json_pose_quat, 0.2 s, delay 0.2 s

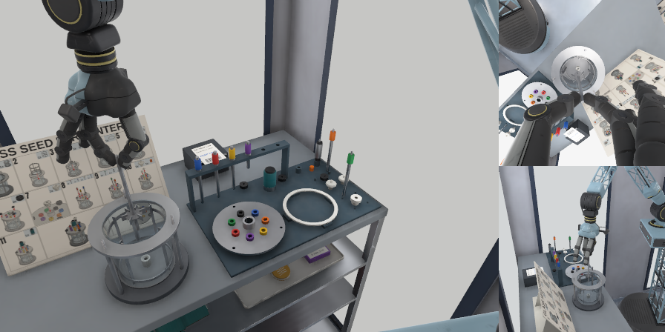R 577 452 331, 2 6 -100, 41 91 7, 2, tips 0 -14 176, 30 98 175, 0 12 178, -30 95 176. Camera 2 285 690, 81 -12 -58, -16 -99 -1
{"arm": {"position": [0.577, 0.452, 0.331], "rotation": [0.005, 0.213, 0.977, 0.034], "gripper": 0.002, "thumb": [0.000, -0.014, 0.176], "index": [0.030, 0.098, 0.175], "middle": [0.000, 0.012, 0.178], "ring": [-0.030, 0.095, 0.176]}}

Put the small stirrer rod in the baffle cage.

{"arm": {"position": [0.576, 0.453, 0.318], "rotation": [0.005, 0.213, 0.976, 0.036], "gripper": 0.000, "thumb": [0.000, -0.005, 0.172], "middle": [0.000, -0.002, 0.172]}}
